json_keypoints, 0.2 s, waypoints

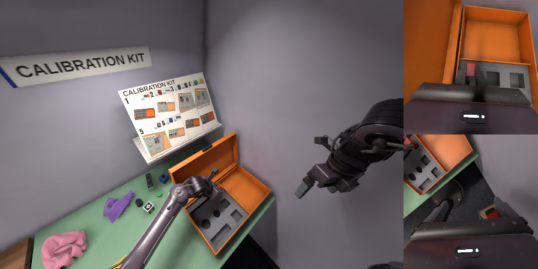R 303 -413 323, 0 0 -100, 0 -100 0, 110. L 493 -154 78, 33 -55 -76, -86 -51 0, 19. Base. Head -9 39. Camera 139 -16 740, 77 -11 -63, -15 -99 0
{"right": {"points": [303.0, -413.1, 443.1, 302.6, -347.8, 323.3, 302.6, -477.8, 323.0]}, "left": {"points": [453.8, -87.7, 170.0, 476.7, -164.2, 78.4, 510.2, -144.2, 78.4]}, "base": [0.0, 0.0, 0.000], "head": [-0.150, 0.680]}

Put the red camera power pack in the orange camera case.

{"right": {"points": [302.5, -412.9, 443.3, 302.2, -347.7, 323.4, 302.2, -477.7, 323.2]}, "left": {"points": [453.9, -87.0, 155.1, 484.7, -158.9, 63.4, 502.0, -148.5, 63.4]}, "base": [-0.1, 0.0, 0.000], "head": [-0.158, 0.683]}
